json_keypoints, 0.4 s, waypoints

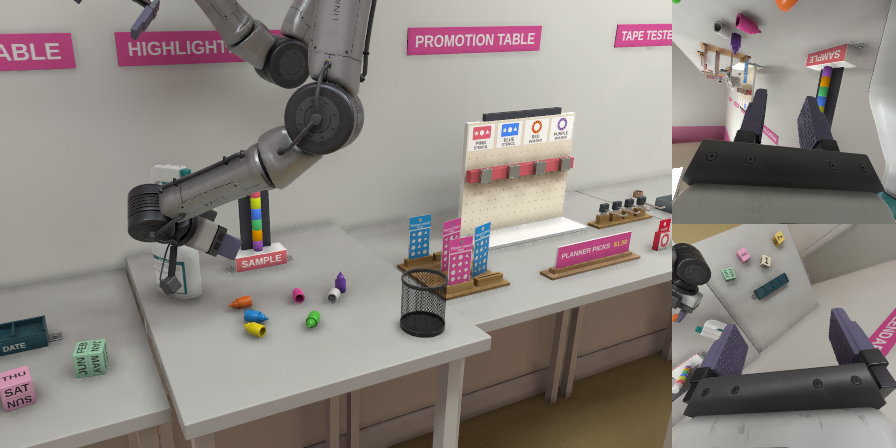R 464 96 542, 43 54 -73, 82 10 56, 94. L 286 134 137, -48 -66 -58, 81 -59 0, 38. Base. Camera 15 1111 536, 6 -94 -34, -100 -6 0
{"right": {"points": [413.1, 30.8, 629.2, 417.3, 89.9, 510.3, 511.0, 101.8, 574.1]}, "left": {"points": [343.5, 213.6, 205.7, 309.2, 117.2, 136.7, 262.7, 151.1, 136.6]}, "base": [0.0, 0.0, 0.000]}

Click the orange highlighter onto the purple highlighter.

{"right": {"points": [413.2, 30.8, 629.3, 417.3, 89.9, 510.3, 511.0, 101.8, 574.2]}, "left": {"points": [357.3, 186.9, 199.3, 294.5, 106.0, 130.6, 260.7, 152.5, 130.6]}}
